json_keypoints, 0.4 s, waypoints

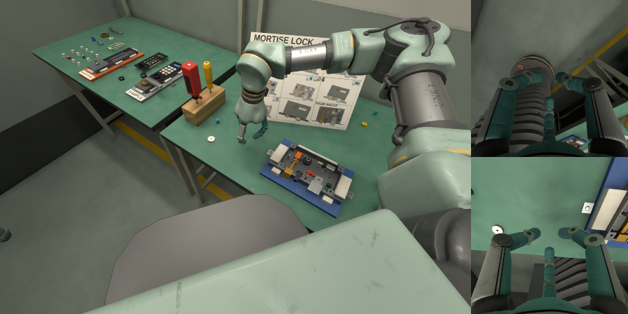R 468 -177 84, 0 3 -100, -97 -22 -1, 35, tips 0 -25 146, 22 12 146, -22 13 147. L 301 427 169, 0 0 -100, 94 33 0, 41, tips 0 21 147, 18 -11 147, -37 -22 146. Base. Camera 94 -20 539, 54 -17 -82, -29 -96 0
{"right": {"points": [467.7, -181.0, 203.6, 494.5, -170.8, 83.9, 441.2, -183.1, 83.4], "thumb": [0.0, -25.3, 146.4], "index": [22.0, 12.4, 146.4], "middle": [-22.1, 12.7, 146.7]}, "left": {"points": [301.0, 427.2, 289.4, 329.3, 437.1, 169.3, 272.0, 417.1, 169.5], "thumb": [0.0, 20.6, 146.6], "index": [18.4, -10.8, 146.9], "middle": [-37.0, -21.9, 146.4]}, "base": [0.0, 0.0, 0.000]}

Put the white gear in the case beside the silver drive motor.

{"right": {"points": [545.8, -77.1, 185.5, 572.9, -78.6, 65.5, 519.0, -75.0, 65.5], "thumb": [0.0, -25.7, 146.1], "index": [21.6, 12.5, 145.9], "middle": [-22.4, 12.7, 146.1]}, "left": {"points": [301.2, 427.1, 289.4, 329.4, 437.1, 169.3, 272.3, 417.1, 169.5], "thumb": [0.0, 20.5, 146.6], "index": [19.1, -10.8, 147.2], "middle": [-37.1, -22.0, 146.3]}, "base": [0.0, 0.0, 0.001]}
